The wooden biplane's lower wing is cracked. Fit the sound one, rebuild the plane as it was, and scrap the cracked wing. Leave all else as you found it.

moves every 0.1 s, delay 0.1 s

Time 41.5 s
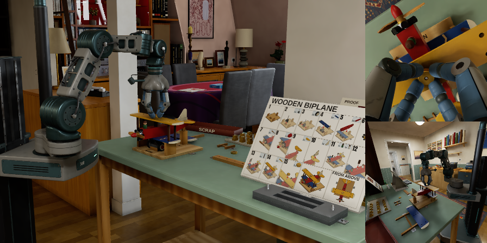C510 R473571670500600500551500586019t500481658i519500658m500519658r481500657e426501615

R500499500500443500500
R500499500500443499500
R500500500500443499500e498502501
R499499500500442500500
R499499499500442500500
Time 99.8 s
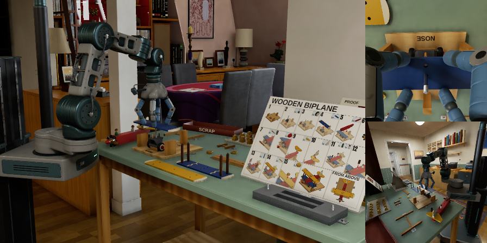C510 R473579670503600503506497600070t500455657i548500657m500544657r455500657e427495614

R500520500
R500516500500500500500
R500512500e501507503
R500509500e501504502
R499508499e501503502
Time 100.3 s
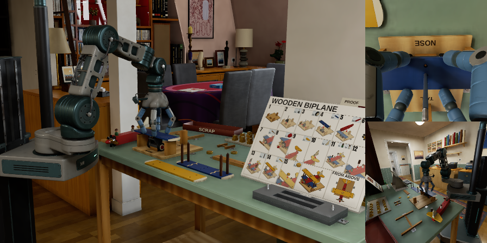C510 R473589671500600500506500600070t500455657i548500657m500544657r455500657e430497618

R500507500
R500505500
hold
hold
R500500500
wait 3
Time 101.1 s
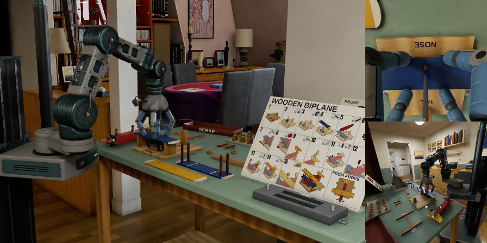C510 R473591671501600501506499600070t500455657i548500657m500544657r455500657e431498618

Rt500510498i489500498m500487497r514500497
Rt500504499i494500499m500494498r507500498
Rt500496500i502500500m500505500r497500500
Rt500492500i506500501m500510500r492500500
Rt500491500i507500501m500511500r491500500
Rm500507500r493500500
Rt500498500i502500500r497500500
hold
R500497500t500501500
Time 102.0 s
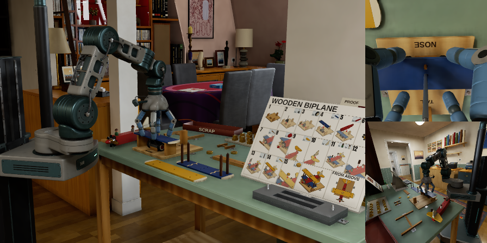C510 R473591671501600501506499600089t500446657i554500658m500553657r446500657e431498618

R500490500
R498482502t500505500i495500500m500495500r505500500
R492474509500499500500
R483475518499497500500t500505500i495500500r505500500
R473487529499494501500t500502500m500497500
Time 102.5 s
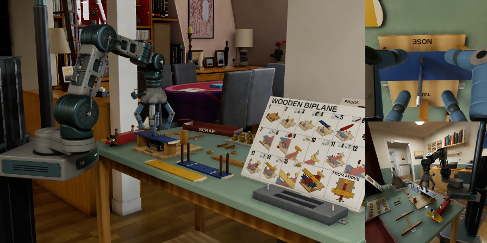C510 R470583673501600501505499600081t500450657i550500658m500550657r450500657e429497617

R466499538499492501500t500505499i492500498m500492499r508500499
R463505541499491501500t500501500i497500500m500498500r502500500
R461506542499491501500i501500500
R461507542499491501500i503500501m500503501
R461507542499492501500r498500500
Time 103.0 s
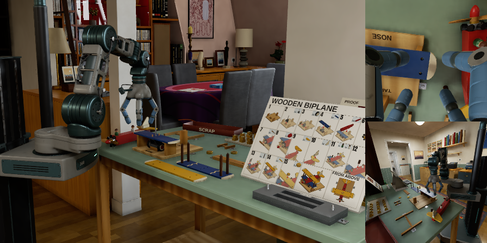C510 R452583693500600499490501600074t500453657i546500657m500546657r454500657e428497627

R462506540500493501500m500501500r499500500
R466505536500494501500
R475504526500495501500
R485503516
R494501506501499500500
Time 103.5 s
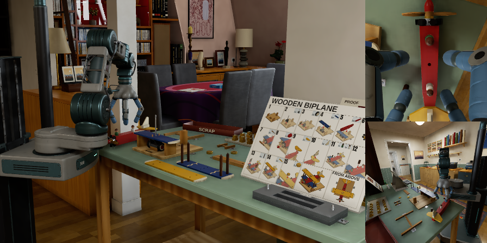C510 R435586710499600497479503598075t500453657i548500658m500547657r453500657e426500643

R499500501501499500500
hold
hold
R500500500
Rt500503500i496500500m500497500r503500500
R500505500i494500499m500495499r505500499
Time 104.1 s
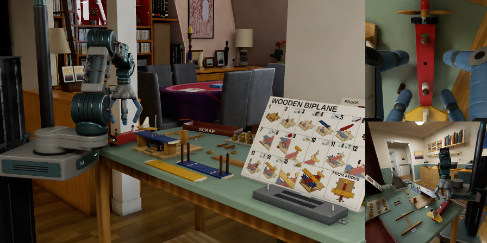C510 R434586711499600498478502598075t500453657i548500658m500547657r453500657e426500644

R500512499t500502500i497500500m500498500r502500500e499506502
R500525499t500505499i491500498m500492499r508500499
R501536499500501500500t500502500i499500500m500499500r501500500
R501535499t500506499i491500498m500491498r509500498
R500527499t500500501i503500501m500502501r498500501
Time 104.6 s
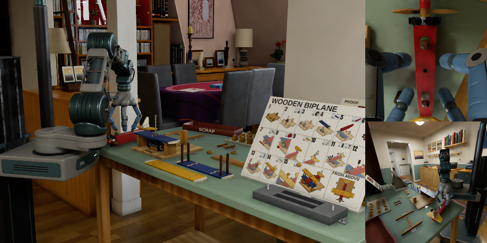C510 R434596711499600497479502598064t500458657i540500657m500541657r459500657e426504646

R499516499i503500501m500502501r498500501
R500508500
Rt500499500
R500501500
Rt500504500i496500500m500496500r504500500
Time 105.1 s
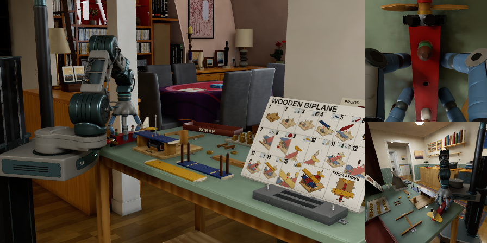C510 R434604711498600497479502598065t500458658i542500658m500542657r458500657e426506649

Rt500505500i495500500m500495500r505500500
Rt500505500i495500500m500495500r505500500
Rt500505500i495500500m500495500r505500500
Rt500501500i495500500m500499500r505500500
Rt500502499i497500499m500497499r503500499
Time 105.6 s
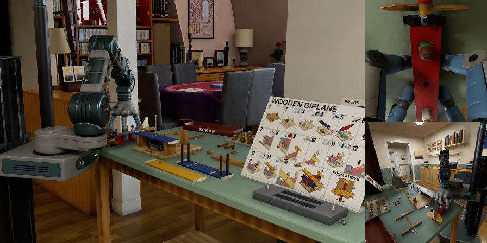C510 R434604711498600497479502598056t500463658i538500658m500538658r463500658e426506649

Rt500510496i486500495m500485495r514500495
Rt500518493i475500489m500474489r524500489
Rt500521492i470500486m500469486r530500486
Rt500519493
Rr528500488
Ri471500487
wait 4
R500498500
hold
hold
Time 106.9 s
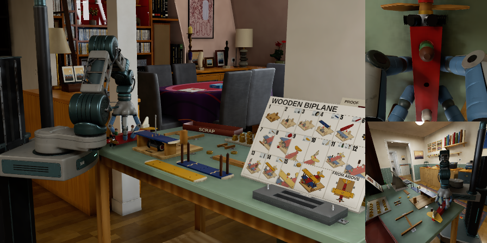C510 R434604711498600497479502598050t500466656i535500657m500535657r466500657e426506649

hold
R500491499
R500481499
R502466497
R506456493
R516454484500502499500
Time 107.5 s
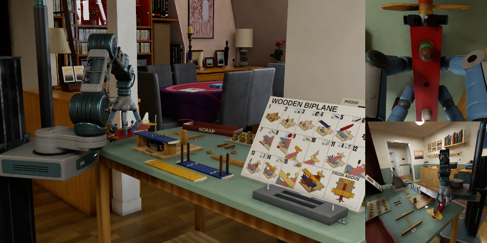C510 R434599711498600497479502598050t500466656i535500657m500535657r466500657e426503646

R524460474499505498500
R530465467499506498500
R532469465499506498500
R532470465499506498500
R532470465499507497500
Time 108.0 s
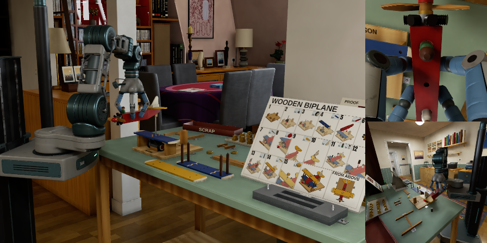C510 R447576697501600497486503599050t500466656i535500657m500535657r466500657e427496631

R532470465499507497500
R532471465499506497500
R532472466499506497500
R530475468499506497500
R524490474499505498500
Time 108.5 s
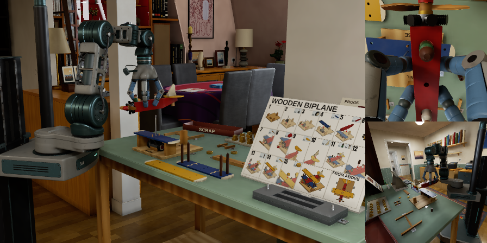C510 R464561679504600496498504600050t500466656i535500657m500535657r466500657e426493620

R517506482499503498500
R509515489
R503516496
R500510499
R500503500
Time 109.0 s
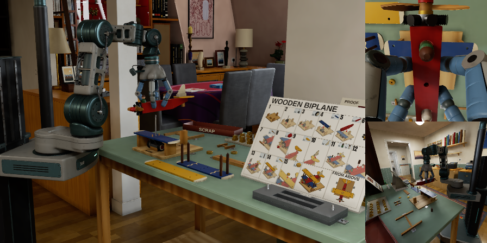C510 R472562671506600495503505600050t500466656i535500657m500535657r466500657e426493617

hold
hold
R500500500
R501502500
R501504500499500501500
R500504500
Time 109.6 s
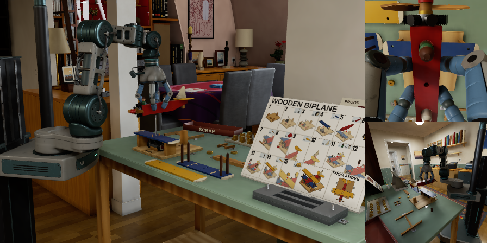C510 R472564671507600495503505600050t500466656i535500657m500535657r466500657e426493617

R500504500500500500500
R499504500
R499504500
R499504501
R499504501
